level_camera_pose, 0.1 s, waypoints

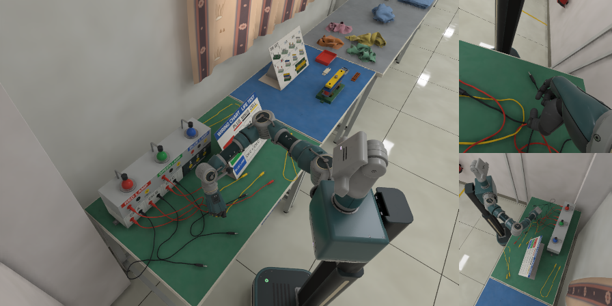R 3 1166 668, -7 98 21, 48 21 -85, 11, tips 17 28 106, 18 65 108, 7 44 74, -10 40 66, -21 39 60. Base. Camera 1249, 4 76 65, 100 -5 0
R501791417493598521548521415011t500500500i500500500m500500500r500500500l500500500 B500500500

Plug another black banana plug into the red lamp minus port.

R504793414505598519537516409011t499500500
